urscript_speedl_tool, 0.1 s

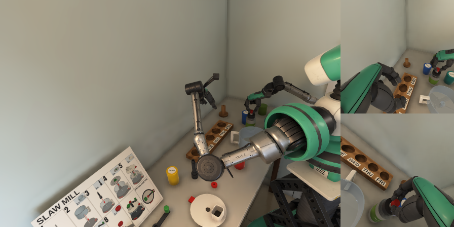R 396 677 997, -6 100 1, -79 -5 61, 9, tips 14 34 124, 24 57 125, 6 60 124, -10 43 56, -22 41 51. L 149 526 874, 49 87 6, 9 1 -100, 34, tips 15 -23 124, 24 -71 125, 6 -71 125, -10 -40 66, -22 -39 60. Base. Camera 1692, -8 53 84, 99 14 0

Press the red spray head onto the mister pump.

speedl(in_tool([0.001, 0.001, -0.040, 0.00, 0.00, 0.00]), a=5) # right
rq_move(255) # right
set_thumb([0.000, 0.000, 0.000]) # right
set_index([0.000, 0.000, 0.000]) # right
set_middle([0.000, 0.000, 0.000]) # right
set_ring([0.000, 0.000, 0.000]) # right
set_little([0.000, 0.000, 0.000]) # right
speedl(in_tool([0.000, 0.000, 0.000, 0.00, 0.00, 0.00]), a=5) # left
rq_move(166) # left
set_thumb([0.000, 0.000, 0.000]) # left
set_index([0.000, 0.000, 0.000]) # left
set_middle([0.000, 0.000, 0.000]) # left
set_ring([0.000, 0.000, 0.000]) # left
set_little([0.000, 0.000, 0.000]) # left
set_base([0.000, 0.000, 0.00])
